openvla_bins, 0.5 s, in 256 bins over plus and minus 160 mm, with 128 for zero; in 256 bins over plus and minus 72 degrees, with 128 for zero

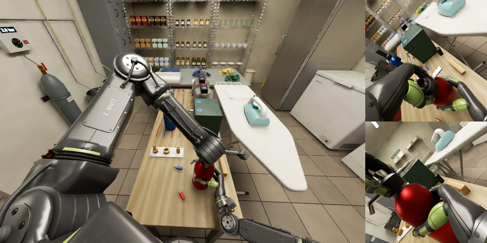R 106 247 612, -73 -36 58, 68 -47 56, 90, tips 16 -11 123, 21 94 126, 4 93 126, -12 93 122, -27 92 108. L 105 166 538, 0 78 63, -15 62 -77, 46, tips 15 -16 124, 24 -78 125, 6 -77 125, -10 -41 61, -21 -40 55. Base. Head 30 39. Camera 692, 0 -77 -63

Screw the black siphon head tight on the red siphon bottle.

127 128 129 128 128 128 198 128 128 128 128 128 128 128 128 128 128 128 128 128 128 128 128 128 128 128 162 155 83 128 128 128 128 128 128 128 128 128 128 127 126 128 127 126 128 128 128 128 128
